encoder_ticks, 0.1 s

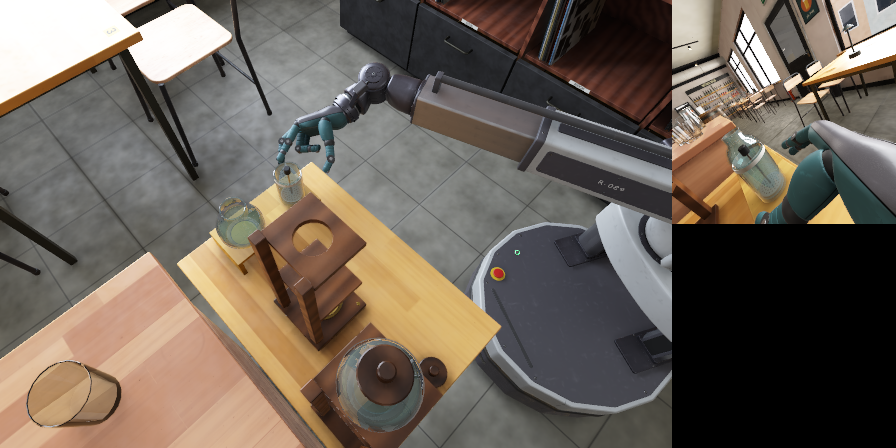R joints 43 91 217 70 -65 -4, 754 -363 108, 46 80 -38, 87 -50 -1, 85, tips 15 -3 122, 24 97 121, 6 98 123, -8 31 78, -19 32 71. Torso joints 384. Base. Camera 817 157 789, -11 -46 -88, -96 27 -2
2533,3079,217,2841,1306,2000,85,15,-3,122,24,97,121,6,98,123,-8,31,78,-19,32,71,384,0,0,2048

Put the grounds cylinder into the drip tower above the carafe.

2524,3080,232,2840,1312,2003,86,15,-3,122,24,97,121,6,98,123,-8,31,77,-18,32,71,384,0,0,2048
